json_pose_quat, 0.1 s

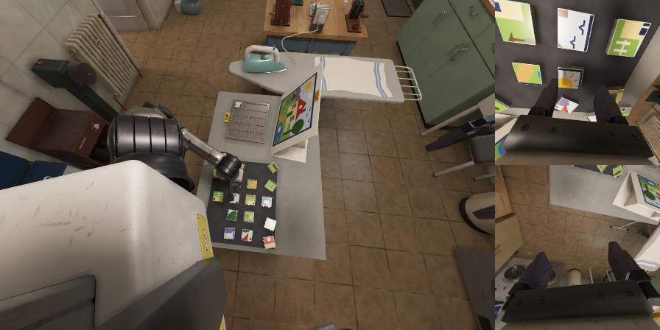R 499 43 589, 0 0 -100, 0 100 0, 94. L 164 280 69, -1 0 -100, -91 42 1, 60. Base. Head 75 69. Camera 174 54 813, 9 35 -93, 97 -26 0
{"right": {"position": [0.499, 0.043, 0.589], "rotation": [0.000, 0.000, 1.000, 0.000], "gripper": 0.094}, "left": {"position": [0.164, 0.280, 0.069], "rotation": [0.003, 0.540, -0.842, -0.003], "gripper": 0.060}, "base": [0.000, 0.000, 0.000], "head": [1.309, 1.199]}

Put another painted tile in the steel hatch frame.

{"right": {"position": [0.499, 0.043, 0.588]}, "left": {"position": [0.145, 0.215, 0.068], "rotation": [0.004, 0.540, -0.842, -0.002]}, "head": [1.309, 1.197]}
